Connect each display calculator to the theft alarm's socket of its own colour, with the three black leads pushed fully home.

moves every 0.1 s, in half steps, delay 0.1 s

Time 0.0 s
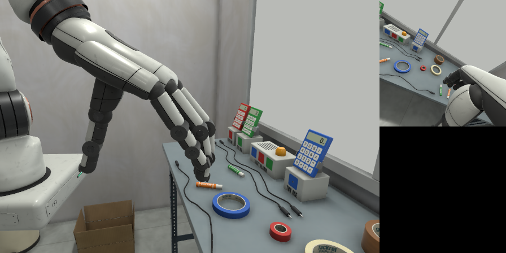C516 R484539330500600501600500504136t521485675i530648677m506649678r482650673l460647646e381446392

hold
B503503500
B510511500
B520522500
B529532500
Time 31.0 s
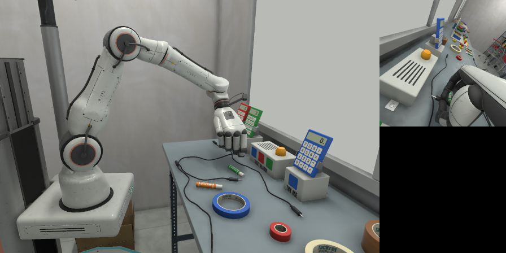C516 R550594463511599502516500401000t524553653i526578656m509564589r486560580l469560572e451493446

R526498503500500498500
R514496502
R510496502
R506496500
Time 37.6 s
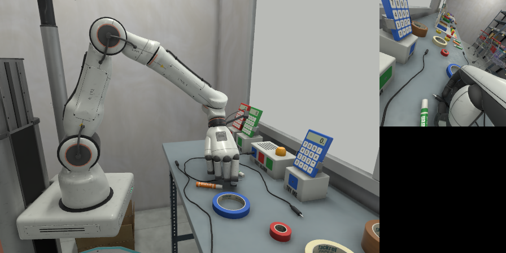C516 R536604429511599499499499400003t524549654i525586656m509562605r486557594l470556584e441486434

Rt500502500i500496500
Ri500496501
Rt500502501i500496501
Rt501502499i501497499r500500499
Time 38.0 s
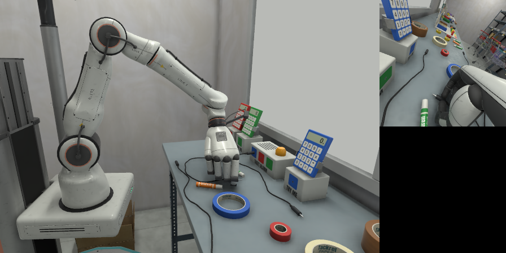C516 R536604429511599499499499400000t524552654i526582656m509562605r486557594l470556584e441486434

Rt502512494i502488493m500500496r500500496l501500497
R498504500t503521488i504480487
R500488500502498502500t503522488i504479487m500500495r500500496l501501496
R500468500t503523488i504479488m500500495r500500496l501501496
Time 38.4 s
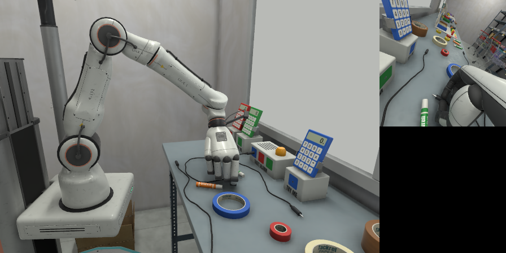C516 R536604429511599499499499400000t525554653i526579655m509562602r486557591l470556582e441486434

R500438498500498500500r500500496
R498418498500496500500m500500496r500501496l500501497
R500402498500496500500m500500496r500501496l500501497
R502396498500496500500
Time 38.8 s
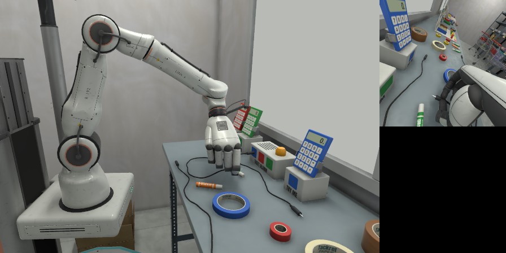C516 R536592429511599500502500400000t524555653i527579655m509562597r486557586l470557578e435484432

R502394498500496500500t505522487i504478486m500500496r499501496l500501497
R500392496500496500500m500501496l500501497
R502392494498494500500
R506392490498494500500m500502498r500502498l500501498
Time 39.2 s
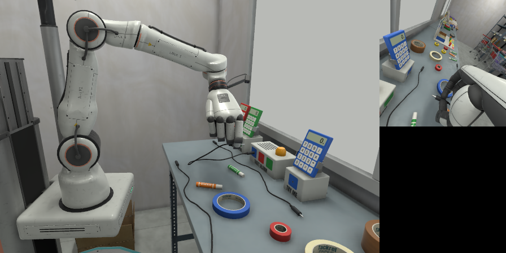C516 R536566428511599501505500400000t524555653i526579655m509562591r486558581l469559574e426482428

R511396478500496500500
R517410461500496500500
R528448437500496500500m500500499r499502499
R537492419500496500500
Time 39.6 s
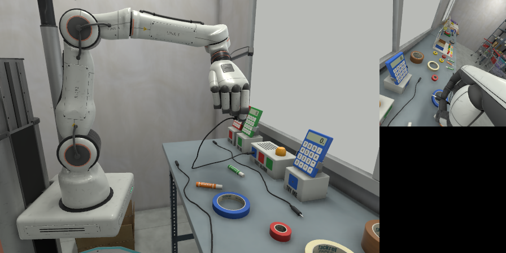C516 R540546422511599501509500400000t524555653i526579655m509564589r486560580l469560572e425482427

R539538421498494500500
R534570433498494498500
R524592453498496498500
R519600467498496496500
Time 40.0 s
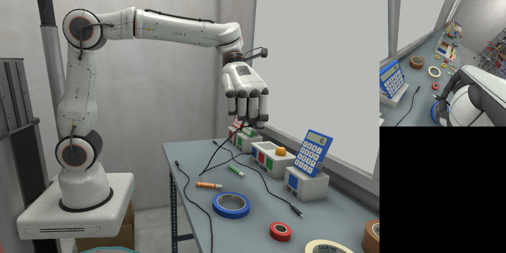C516 R547556407510599502514501401000t524555653i526579655m509564589r485561579l469560572e430483426

R515602479498496496500
R512606486500496498500
R508600490500496498500
R506590492500496498500
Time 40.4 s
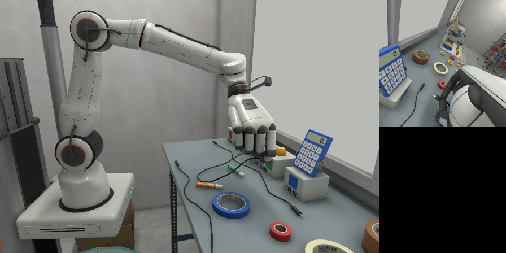C516 R551578403510599502517501401000t524555653i526579655m509564589r485561579l469560572e436484426

R504566496
R502540498500498498500
R500520498
hold
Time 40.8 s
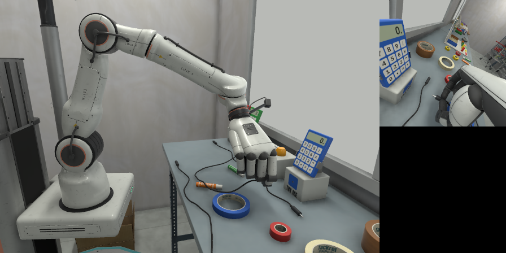C516 R552590402511599503519500402000t524555653i526579655m509564589r485561579l469560572e439485426

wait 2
R498498500
hold
R498498502
hold
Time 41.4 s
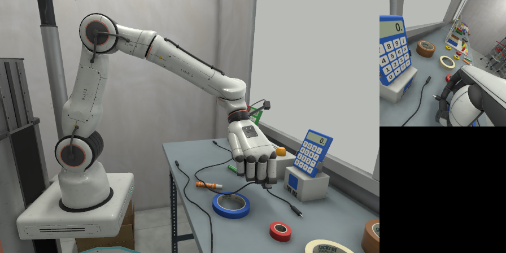C516 R552591402511599502519500402000t524555653i526579655m509564589r485561579l469560572e439485426

R498498500
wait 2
R510502502
R524508505500502500500
R542512511500504500500
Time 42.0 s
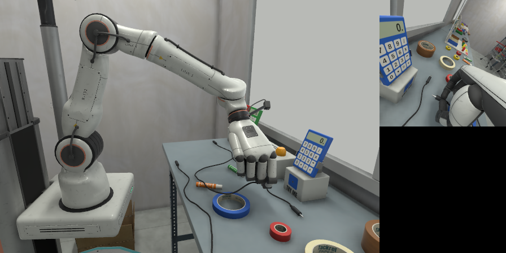C516 R554591402511599502519500402000t524555653i526579655m509564589r485561579l469560572e442486426

R554514514500504498500
R556510514
R550504510
R534498507
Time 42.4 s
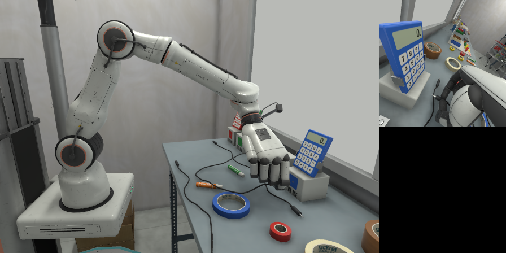C516 R564594405511599502516500401000t524555653i526579655m509564589r485561579l469560572e451490427

R518498503500500498500
R512498502
R510498502
hold
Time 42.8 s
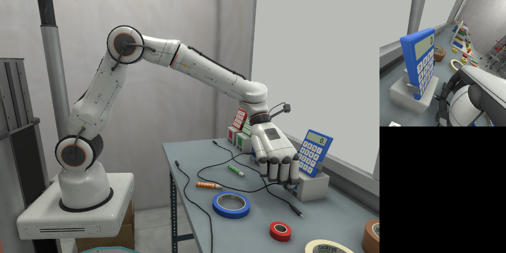C516 R570594406512599502516500401000t524555653i526579655m509564589r485561579l469560572e456492428

hold
hold
R502498502500502498500
R506498502500506500500
